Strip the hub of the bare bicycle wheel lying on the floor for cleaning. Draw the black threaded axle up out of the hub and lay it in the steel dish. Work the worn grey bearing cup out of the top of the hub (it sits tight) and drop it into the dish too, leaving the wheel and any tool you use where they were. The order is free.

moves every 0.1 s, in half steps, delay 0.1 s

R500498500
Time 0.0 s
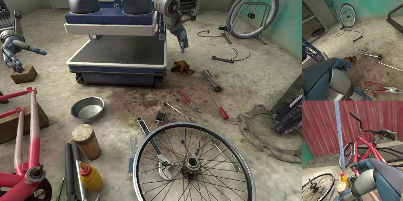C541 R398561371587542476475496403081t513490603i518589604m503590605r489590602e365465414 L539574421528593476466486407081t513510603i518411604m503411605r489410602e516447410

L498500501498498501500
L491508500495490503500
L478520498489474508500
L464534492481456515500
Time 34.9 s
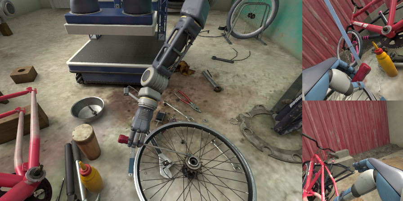C541 R339550397555541427425486436081t513490603i518589604m503590605r489590602e348458443 L482608320469590470506534594018t514480605i518449607m504450606r489454603e539516397

L488458502t500475492i499516494m500507497r501503499
L493444504500498500500t499476493m500506497
L514444513501492497500t499477493i499515494r501504498
L537456525503484496500t500478493
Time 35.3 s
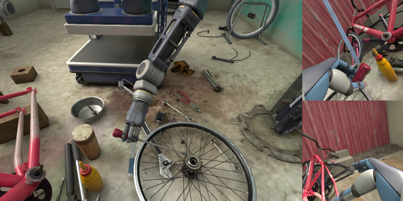C541 R339550397555541427425486436081t513490603i518589604m503590605r489590602e348458443 L479600321470590469506534594019t513481605i518449606m503450606r489454603e537507395

L560474538503474496500t500478494i499514495e520456521
L572488545504466495500m501505498r500503499e524472523
L580496550504464495500t500478494i498513495
L582498551504464495500
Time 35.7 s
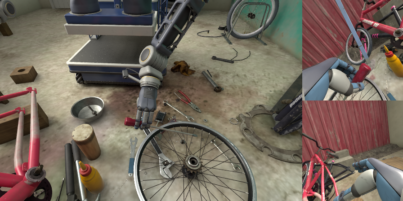C541 R339550397555541427425486436081t513490603i518589604m503590605r489590602e348459443 L491594328478592467489532594019t513482605i518449606m503451605r489454603e541497399

L581498549504464495500
L581496547504464495500
L581500549504464495500
L581504549504466495500e524496528
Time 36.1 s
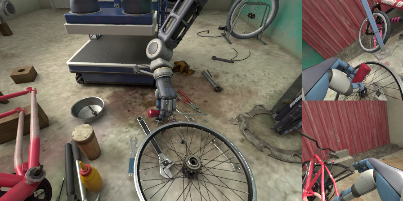C541 R339550397555541427425486436081t513490603i518589604m503590605r489590602e347459443 L509594338490593465465529589019t513481605i517449606m503450606r489453603e546493405

L581508549506466494500e524502528
L581510549506464494500
L579512548503464494500
L581518547503464494500
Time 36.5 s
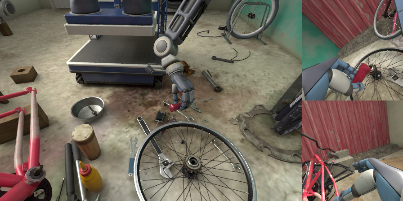C541 R339550397555541427425486436081t513490603i518589604m503590605r489590602e348459443 L527596349502595468444528578019t513481605i517449606m503450606r489453603e551492410

L581522549504464495500e521518522
L581526549504464495500e521522522
L581530547504464495500e521524522
L581534547504464495500e517530518
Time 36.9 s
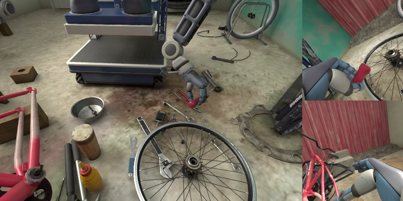C541 R339550397555541427425486436081t513490603i518589604m503590605r489590602e348458443 L546601359514595473426529561019t513481605i517449606m503450606r489453603e556496415

L582536546504464495500e518530520
L580540545504466495500e514538517
L580542545504466495500e515538519
L577542545504466495500t501479494r501504498e511542517
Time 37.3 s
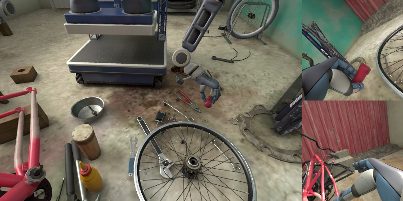C541 R339550397555541427425485436081t513490603i518589604m503590605r489590602e348459443 L564610370523595481413529540019t513481605i517449606m503450606r489453603e560503419

L578542546506466494500e508544514
L578546546506466494500e509548516
L579542544504466495500r500503499
L573548542504468495500
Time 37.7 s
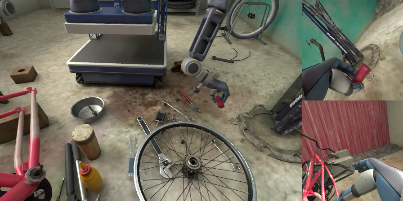C541 R339549397554541427425485436081t513490603i518589604m503590605r489590602e348458443 L581619380531595491407532518019t513481605i517449606m503450606r489454603e562512423

L559550534503474496500
L541562525501482497500
L523568513501490497500e485572501
L506568503e479572500
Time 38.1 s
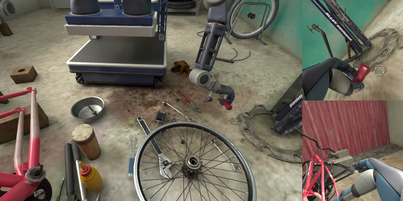C541 R339550397555541427425486436081t513490603i518589604m503590605r489590602e348459443 L595632387534594500406534500019t513481605i517449606m503450606r489454603e562524425

L500556500
L500542500
L500530500
L500522500
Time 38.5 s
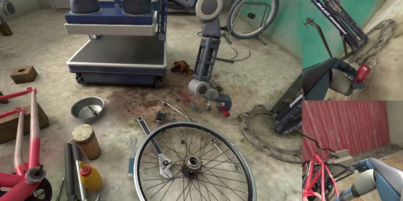C541 R339550397555541427425486436081t513490603i518589604m503590605r489590602e348459443 L596645388535594501406535498019t513481605i517449606m503450606r489454603e558537425

L498512501
L500502500
Lm500506497r501505498
hold
L500498500
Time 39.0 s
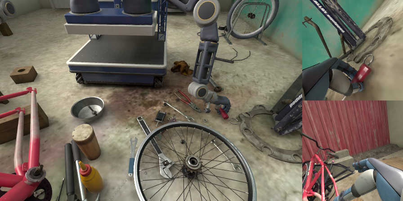C541 R339550397555541427425486436081t513490603i518589604m503590605r489590602e348459443 L596647388535594501406535498019t513481605i517449606m503450606r489454603e556539424

hold
hold
hold
Lt501482496i500512496m501504498r501503499
Lt500492499i500505499m500502500r500501500
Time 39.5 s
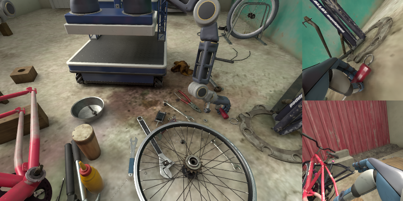C541 R339550397555541427425486436081t513490603i518589604m503590605r489590602e348459443 L596647388535594501406535499019t513481605i517449606m503451605r489454603e557539424

Lt500501500i500499500m500499500r500499500
Lt500503500i499497500m500497500r500497500
Lt500505499i499496499m500496499r500496500
Lt500507500i500489499m500491499r500487499
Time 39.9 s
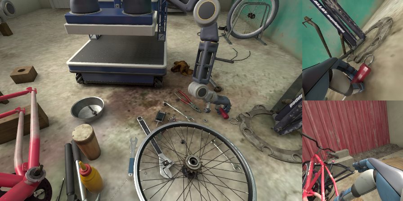C541 R339550397555541427425486436081t513490603i518589604m503590605r489590602e348459443 L596647388535594501406535498023t513483605i517446607m503448606r489452603e557539424

Lt500507500i500491499m500491500r501490499
Li500495499r501492499
Lr500495500
Lt499505500i500501500r500497500
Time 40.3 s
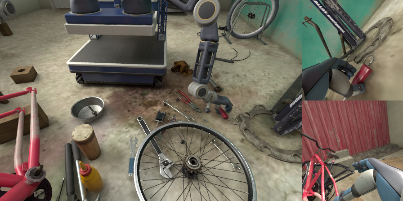C541 R339550397555541427425486436081t513490603i518589604m503590605r489590602e348459443 L596647388535594500406535498034t513485604i517438605m503439605r490441602e557539424

hold
Lt499505500
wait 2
L500492500
L498482501t499505501
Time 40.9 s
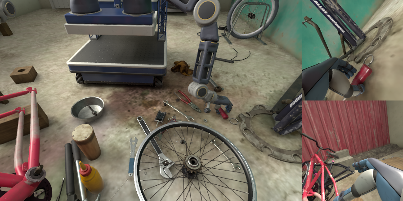C541 R339550397555541427425486436081t513490603i518589604m503590605r489590602e348459443 L596647388535594500406535498034t513486604i517439605m503439606r490438602e557539424

L501464502500500500500t500502501
L501448502t500497500
L502442499t500493500
L502444499t500493500
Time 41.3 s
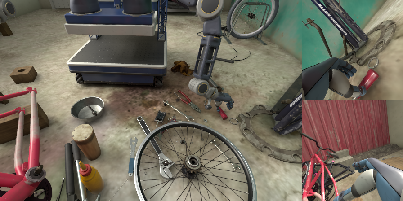C541 R339550397555541427425486436081t513490603i518589604m503590605r489590602e348459443 L596640388534594500406534499038t512490605i517439605m503439606r490438602e559532424

L500456500e514462508
L500470500
L500484500
hold
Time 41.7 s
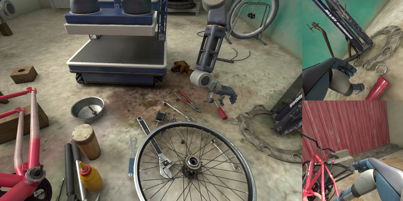C541 R339550397555541427425486436081t513490603i518589604m503590605r489590602e348459443 L596631388534594501406534499032t512483605i517439605m503439606r490438602e562524426

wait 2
Lt500502500i500497501m500502499
Lt500509501i499489502m501513491r500507498
Lt500519500i497480500m501523475r501520485
Lt500524499i496478498m502520466r502526468
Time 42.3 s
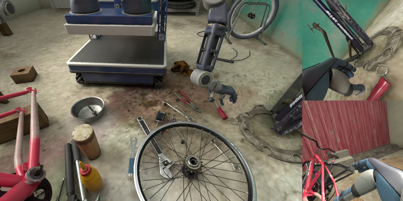C541 R339550397555541427425486436081t513490603i518589604m503590605r489590602e348459443 L596630388534594501406534499036t512488605i517431607m504447600r490443601e562523425

Lt501519498i497483497m501511471r502519459
Lt500511498m501503482r501508472
Li499497499
Lm500500496r500500495
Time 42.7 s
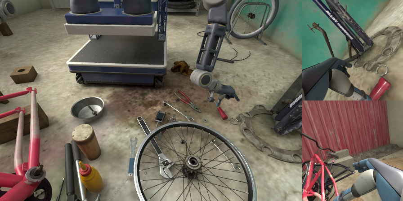C541 R339550397555541427425486436081t513490603i518589604m503590605r489590602e348459443 L596630388534594501406534499060t513510604i513411604m505463565r492466560e562523425

L500498500t500497501i499503501
L496494493500504500500t500489501i500512501
L490486485502510499500t500489501r500500499
L477476471504518500500t500488500i500512500
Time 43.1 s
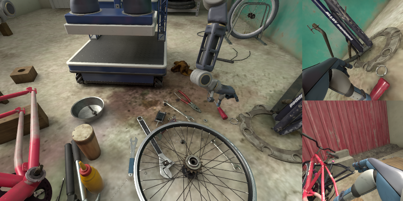C541 R339550397555541427425486436081t513490603i518589604m503590605r489590602e348459443 L595630387534594500406534501049t513503605i513420606m505463563r492466556e562523425

L468468458506524499500t500490500i500512500
L462464452508530498500t500489500i500513500
L460460447509534500500t500488500i500512500e488462474
L459458445509534500500t500490500i500512500e487458475
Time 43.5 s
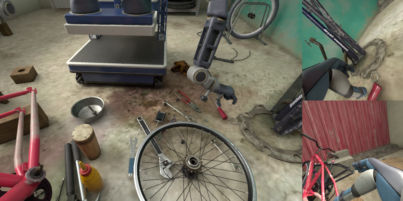C541 R339550397555541427425486436081t513490603i518589604m503590605r489590602e348459443 L588623378535594498409535521029t513490605i513435605m505463563r492466556e560516420

L458458443509534500500t500491500i500511500e485458472
L458460443508534498500t500491500i500505500e484462475
L457462446508534498500t500495500i500502500
L458462443509534500500t501489497i502512496m500500498r500500499
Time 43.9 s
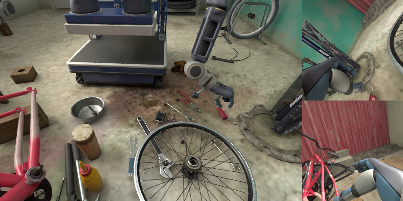C541 R339549397555541427425486436081t513490603i518589604m503590605r489590602e347459443 L578614365535593495418534545012t513479605i513445605m505463563r492466556e557508415

L459472445509534500500t500497499i500502499m500500499r500500499
L459474445508534498500t501488496i502512496m500500499r500500499
L459480445508536498500t499502501i499496502m500500501r500500501e480480481
L458486443509536500500t500495499i500504499m501500500r500499500e481484483
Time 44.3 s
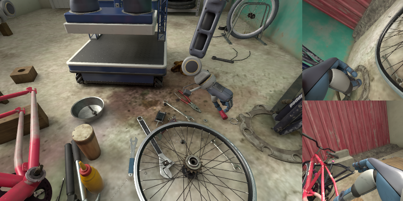C541 R339550397555541427425486436081t513490603i518589604m503590605r489590602e347458443 L569609353535593493433530567000t513470602i514454603m505463561r492466555e552500409

L458488443509534500500t499505502i498493502m500500501r500500501e480488481
L459492445508534498500t500503501
L459500445509534500500
L459504445509534500500i500498501
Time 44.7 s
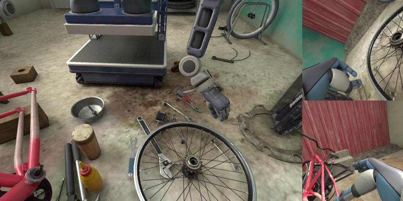C541 R339550397555541427425486436081t513490603i518589604m503590605r489590602e348458443 L560607341534594490453526585005t513473604i513448605m505463562r492466556e547497405

L458508443508534498500
L458514443508534498500
L459518445509534500500e480524479
L459520445509534500500
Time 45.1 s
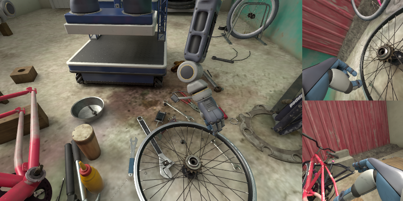C541 R339550397555541427425486436081t513490603i518589604m503590605r489590602e348458443 L550610329532594488477520595006t513474604i513447606m505463563r492466556e541499399

L459520445509534500500
L457520446509534500500
L459520445508534498500
L461520450506532499500
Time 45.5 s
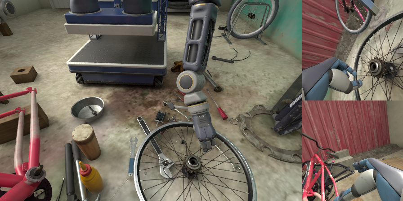C541 R339550397555541427425486436081t513490603i518589604m503590605r489590602e348458443 L541615317530595487502513599006t513474604i513447606m505463563r492466556e535505394

L466516455506528499500
L477510467504520500500
L486506483503512501500
L493502492
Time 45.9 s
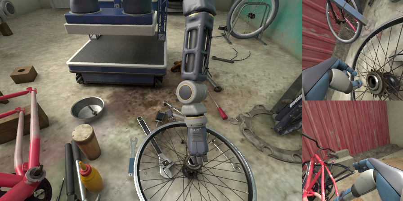C541 R339550397555541427425486436081t513490603i518589604m503590605r489590602e348458443 L535618308528595486521508598006t513474604i513447606m505463563r492466556e530512391

hold
L500498500
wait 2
L500508500
L500522500
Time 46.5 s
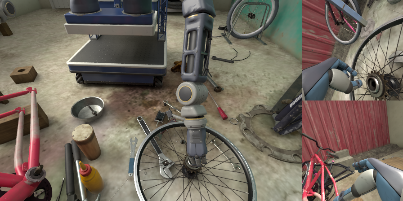C541 R339550397555541427425486436081t513490603i518589604m503590605r489590602e348458443 L534618307527595486522508597006t513474604i513447606m505463563r492466556e530513390

L498528501
L499524503
L500520500
L500516500
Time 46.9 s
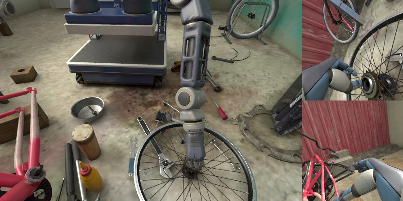C541 R339550397555541427425486436081t513490603i518589604m503590605r489590602e348458443 L534624308528595486522508597006t513474604i513447606m505463563r492466556e529518391

L500512500
L500512500
L500508500
hold
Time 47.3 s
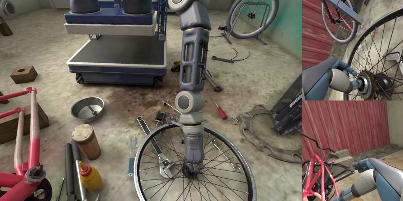C541 R339550397555541427425486436081t513490603i518589604m503590605r489590602e348458443 L534628308527595486521508597006t513474604i513447606m505463563r492466556e529522391

hold
Lt500496500i500506500
hold
Lt500496500i501507499
Lt500498500i501504499
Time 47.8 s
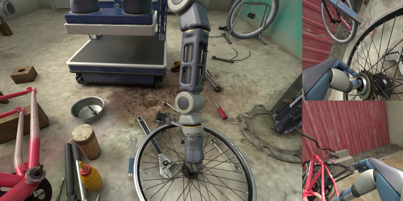C541 R339550397555541427425486436081t513490603i518589604m503590605r489590602e348459443 L534628307528595486522508597004t513473605i513450606m505463563r492466556e529522391

Lt500494498i501507497m500500498r500500498
Lt501490497i502510496m500500497
Li502510497r500500497
Li501508498m500500497
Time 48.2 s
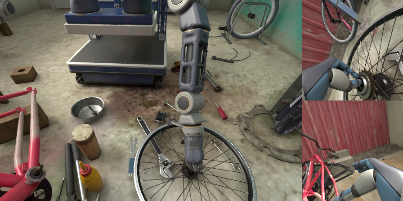C541 R339550397555541427425486436081t513490603i518589604m503590605r489590602e348459443 L534628307528595486521508597000t513471604i514454605m505463561r492466554e528522391

Lm500500497r500500498
Lr500500498
Lm500500497r500500498
Lt500491498i501508497r500500498
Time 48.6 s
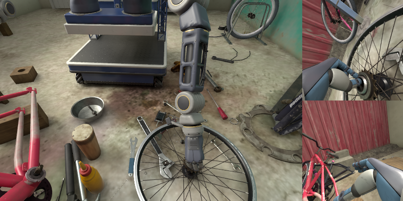C541 R339550397555541427425486436081t513490603i518589604m503590605r489590602e348459443 L534628307528595486521508597000t513471604i514455605m505463557r492466551e529522391

Lm500500498r500500498
Lm500500498r500500498
hold
hold
Li501509497m500499498r500499499
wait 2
L500500500
L500498500r500499499
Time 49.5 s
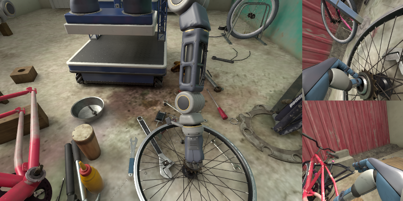C541 R339550397555541427425486436081t513490603i518589604m503590605r489590602e348459443 L534628308528595486521508597000t513470605i514455606m505462552r492465547e529522391

L500496500
L500494500
L500492500
L500492500
L501490502
L501490502t500491497r500499500
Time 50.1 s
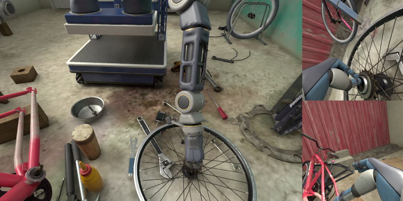C541 R339550397555541427425486436081t513490603i518589604m503590605r489590602e348458443 L534627308527595486522508597000t513469605i514457605m505462552r492464547e529521391

L501492502t501492498i501504499m500500501
L499494503r500500501
L499490503t500493498m500501502
L500488500t500495498
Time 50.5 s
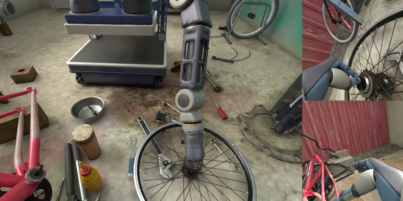C541 R339550397555541427425486436081t513490603i518589604m503590605r489590602e348458443 L534626308527595486522508597000t513467604i514458605m505462553r492464548e529520391

L500486500
L498488501m500500501r500501501
L500490500
hold
